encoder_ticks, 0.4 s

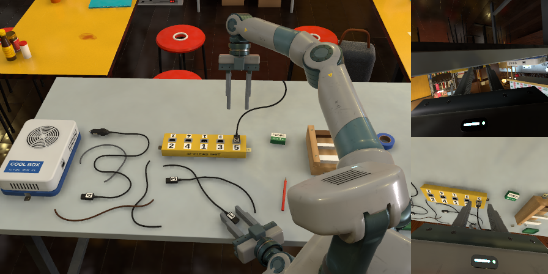R joints 107 49 -122 45 -49 103 48, 629 -528 928, -26 37 -89, -81 -58 0, 48. L joints 23 -7 -85 119 -44 -90 54, 429 -227 817, 89 -36 -28, 37 93 0, 38. Torso joints 595. Camera -11 384 1836, 47 -55 -69, -77 -63 -3
3265,2605,659,2561,1494,3220,2592,48,2309,1973,1081,3404,1552,1019,2666,38,595

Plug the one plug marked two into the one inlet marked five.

3265,2605,659,2561,1494,3220,2593,48,2342,1966,1083,3438,1591,986,2645,38,594
